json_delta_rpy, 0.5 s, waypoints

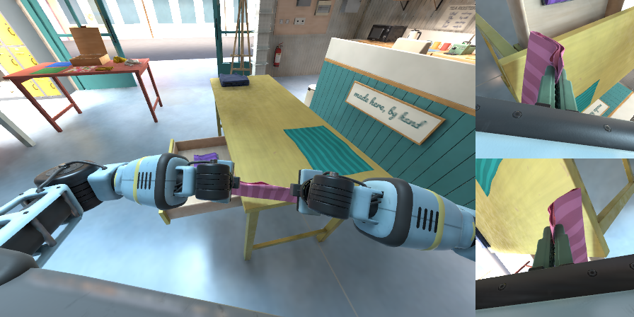R 502 -134 949, 64 1 -77, -77 0 -64, 3. L 502 93 950, 64 -1 -77, 77 1 64, 3. Base. Head 9 43. Camera 170 13 1369, 72 11 -68, 15 -99 0

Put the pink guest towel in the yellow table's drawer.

{"right": {"position": {"x": 0.4, "y": -0.8, "z": -0.3}, "rotation": {"roll": 0.1, "pitch": 0.1, "yaw": -0.1}, "grip": 0.00}, "left": {"position": {"x": 0.6, "y": -1.0, "z": -0.2}, "rotation": {"roll": 0.1, "pitch": 0.0, "yaw": -0.1}, "grip": 0.00}, "base": {"forward": -2.2, "left": 75.3, "turn_left": -4.5}}
